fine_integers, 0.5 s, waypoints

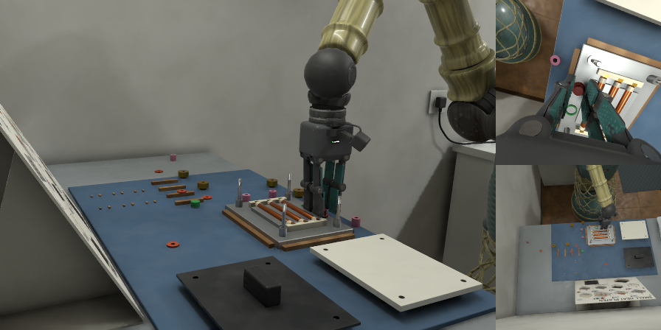R 688 -135 49, -1 0 -100, 99 -13 -1, 23. Base. Camera 1327 525 342, -56 -79 -24, -82 57 3
68832,-13472,4861,-23516,-20714,90,2293,0,0,0

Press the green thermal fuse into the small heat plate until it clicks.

69543,-14271,8939,-23535,-20731,97,2297,-19,0,0
